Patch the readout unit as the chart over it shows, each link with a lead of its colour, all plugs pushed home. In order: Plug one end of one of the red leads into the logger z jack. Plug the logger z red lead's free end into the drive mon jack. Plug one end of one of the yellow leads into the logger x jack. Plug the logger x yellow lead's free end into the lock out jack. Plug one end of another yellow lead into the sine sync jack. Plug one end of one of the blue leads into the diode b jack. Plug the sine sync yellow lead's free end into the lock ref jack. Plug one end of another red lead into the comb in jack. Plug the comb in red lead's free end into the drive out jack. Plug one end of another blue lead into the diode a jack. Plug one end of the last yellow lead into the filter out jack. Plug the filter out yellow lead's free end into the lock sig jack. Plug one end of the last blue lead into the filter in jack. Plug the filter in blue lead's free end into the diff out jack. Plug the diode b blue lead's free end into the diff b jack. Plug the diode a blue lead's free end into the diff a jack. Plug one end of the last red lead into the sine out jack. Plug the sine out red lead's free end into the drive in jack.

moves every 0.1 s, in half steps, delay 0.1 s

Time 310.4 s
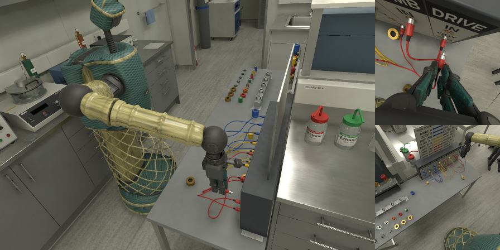C536 R511673387503600498459500409012e395586421

hold
hold
hold
hold
R515496499
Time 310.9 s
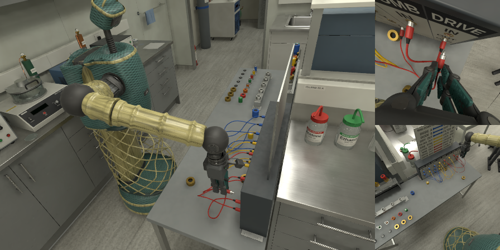C536 R511673387503600498459500409012e396586421

R530494495
R534494493500500500500
R525498493
R518498491
R515498494
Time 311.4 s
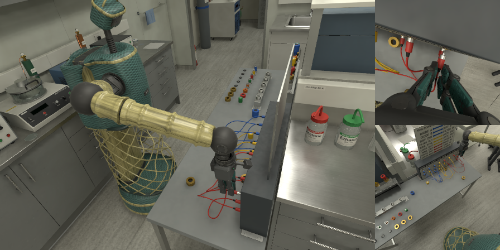C536 R518673385503600499459500409012e403586423

R516496496
R516496496
R519496493e513510501
R521496492
hold
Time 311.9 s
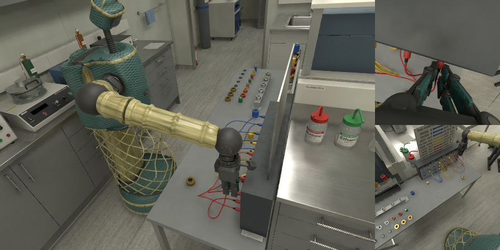C536 R521672383502600499459500409012e408588424

R513498495
hold
hold
R504498499
R499500503
R497498503
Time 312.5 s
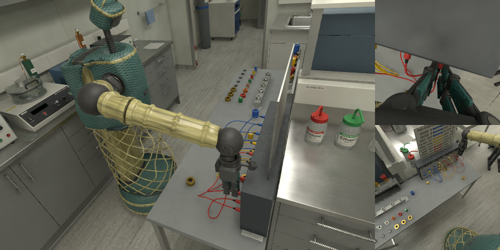C536 R521672383502600499459500409012e409588424

hold
hold
R501498502500500500511
hold
R501498502
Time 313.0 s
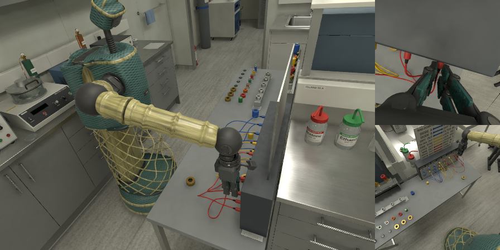C536 R521672384503600499459500409018e408588424

R499494503
R488474507
R472456515
R437454531e422474487
R408458544500500500540e387478479
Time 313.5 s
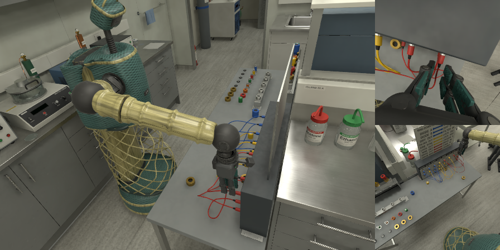C536 R518668385503600498459500409023e403585424

R399442545503500501540e383478485
R409420541503500503540e397476494
R424404538502500506540e417474502
R438402533502498506540e438474507
R454418526502498506535e458480508
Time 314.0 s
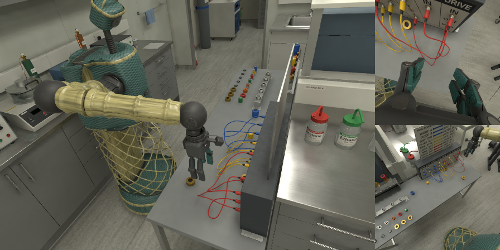C536 R494650395503600499459500409077e375578421

R470444516502500506500e477486507
R488472507e493492505
hold
R500500500
hold
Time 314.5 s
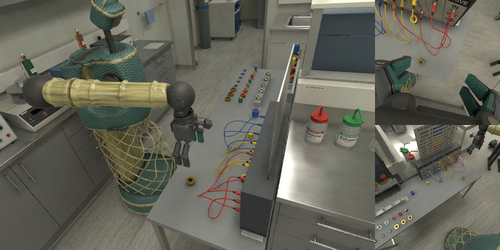C536 R487637398500600500459500409112e368575423

hold
hold
hold
hold
hold
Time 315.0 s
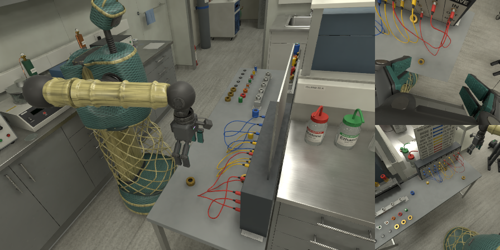C536 R487637399500600500459500409112e368575423

hold
hold
hold
hold
hold
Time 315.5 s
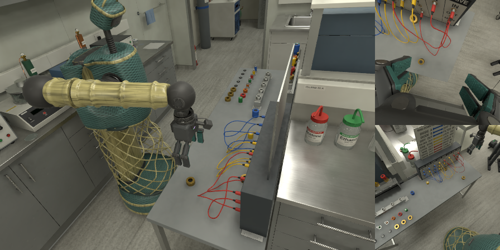C536 R487637399500600500459500409112e368575423

hold
hold
hold
hold
hold
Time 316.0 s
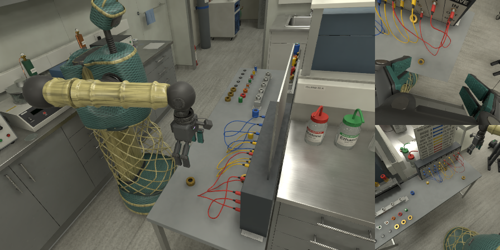C536 R487637398500600500459500409112e368575423

done
